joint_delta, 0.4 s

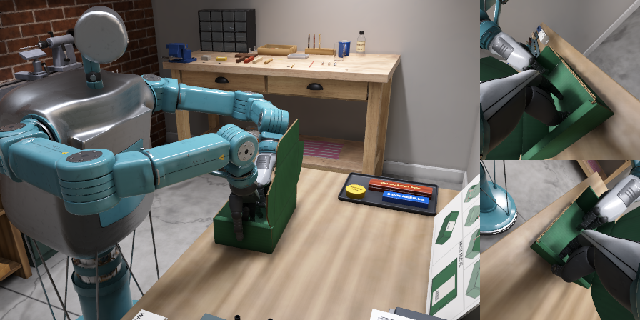R joints 107 24 -93 84 99 -76 -34, 544 -92 35, 7 -39 -92, -4 92 -39, 2, tips 16 39 122, 15 67 124, 6 44 63. L joints 88 34 -74 95 92 -64 -32, 535 61 18, 10 0 -100, -6 100 0, 20, tips 15 -22 125, 15 -71 125, 6 -44 74. Torso joints 200. Base. Camera 884 -814 563, -39 83 -40, 91 41 -4

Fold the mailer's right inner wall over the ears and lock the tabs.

R479545526514539545456498t503525489i504474491m500501500 L479502497492500517481497t502496500i500501500m500500499 B500500500
